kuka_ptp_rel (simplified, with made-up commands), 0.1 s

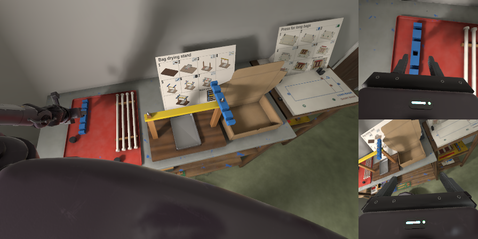R joints 71 132 -88 110 -34 44 -105, 320 -523 405, 64 42 -64, 33 -91 -26, 110. L joints 60 81 -125 74 4 -6 -60, 386 652 84, 50 27 -82, 48 -88 0, 50. Torso joints 909. Base. Head 17 60. Camera 116 21 803, 47 15 -87, 30 -96 0

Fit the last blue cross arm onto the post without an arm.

L: PTP_REL {A1 -0.63, A2 -0.70, A3 -0.17, A4 -1.19, A5 0.59, A6 0.50, A7 0.62}
